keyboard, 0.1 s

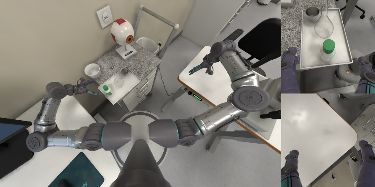R 343 471 317, 0 100 0, -100 0 -4, 83, tips 0 -50 96, 8 49 97, -8 49 97. L -255 487 226, 59 70 41, 56 0 -83, 83, tips 0 50 95, 8 -49 96, -8 -49 96. Camera 631, 0 93 36, 100 0 0

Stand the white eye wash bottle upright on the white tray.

esc
